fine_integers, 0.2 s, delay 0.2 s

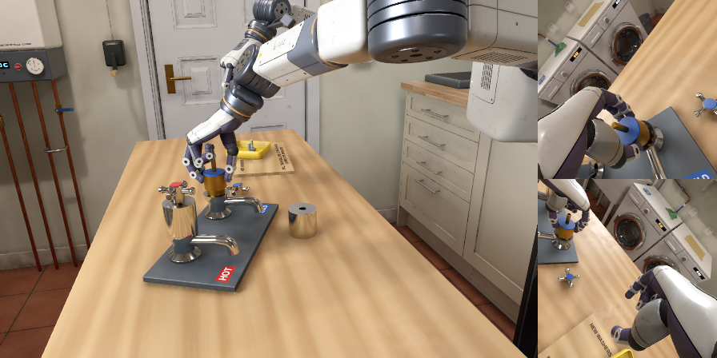R 650 -83 202, 0 0 -100, 76 65 0, 30, tips 15 15 124, 15 77 125, 6 44 74, -10 40 66, -22 39 60. L 649 181 97, 0 0 -100, -100 6 0, 34, tips 16 -22 124, 24 -72 125, 6 -71 125, -10 -42 57, -21 -40 52. Base. Camera 412 912 368, 17 -92 -35, -99 -16 -4
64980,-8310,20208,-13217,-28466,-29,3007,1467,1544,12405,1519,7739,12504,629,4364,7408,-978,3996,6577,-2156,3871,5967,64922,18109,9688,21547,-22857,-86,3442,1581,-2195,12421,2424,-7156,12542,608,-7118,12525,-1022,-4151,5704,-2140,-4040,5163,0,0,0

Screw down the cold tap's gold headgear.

64981,-8368,20218,-13219,-28467,-30,3022,1478,1496,12389,1522,7745,12502,630,4365,7419,-982,3991,6568,-2134,3865,5970,64908,18104,9796,13128,-28569,40,1951,1581,-4357,11899,2295,-6047,12259,608,-5963,12140,-1059,-4182,5677,-2104,-4056,5139,-4,5,3
